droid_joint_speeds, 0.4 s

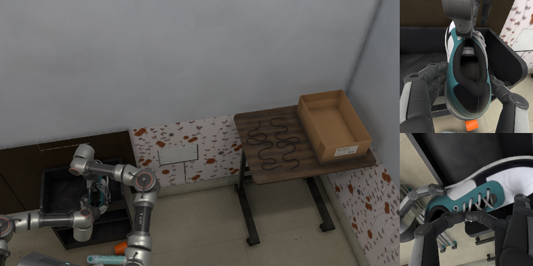R joints 103 30 -101 87 103 -87 88, 662 -206 531, -2 0 -100, 84 -54 -2, 0, tips 0 -11 128, 23 92 138, 0 5 131, -23 87 141. L joints 98 -8 -110 92 -153 68 14, 603 -184 470, 84 -34 -43, -38 -92 -1, 74, tips 0 48 145, 23 -41 147, 0 -43 146, -23 -48 147. Torso joints 187. Base. Camera -541 -318 2212, 60 -22 -77, -36 -93 -2

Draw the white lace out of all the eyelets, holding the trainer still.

[0.03, 0.11, 0.02, 0.01, 0.01, -0.06, -0.09, 1.00, 0.000, -0.002, 0.003, 0.000, 0.002, -0.003, 0.000, 0.005, 0.005, 0.000, 0.000, 0.000, 0.00, 0.00, 0.00, 0.00, 0.00, 0.00, 0.00, 0.53, 0.000, 0.000, 0.000, 0.000, 0.000, 0.000, 0.000, 0.000, 0.000, 0.000, 0.000, 0.000, 0.000, 0.000, 0.000, 0.000]
